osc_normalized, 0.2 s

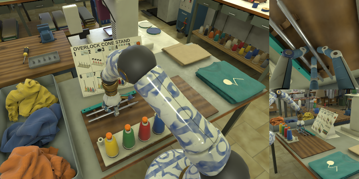R 573 104 30, 3 0 -100, -49 87 -2, 27, tips 0 -23 147, 16 9 148, -20 11 147. Base. Camera 28 261 732, 63 -33 -70, -47 -88 -1

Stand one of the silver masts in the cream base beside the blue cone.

[0.000, 0.000, 0.000, 0.000, 0.000, 0.000, 0.72, 0.000, 0.000, 0.000, -0.047, -0.033, -0.018, 0.000, 0.000, 0.000, 0.000, 0.000, 0.000]
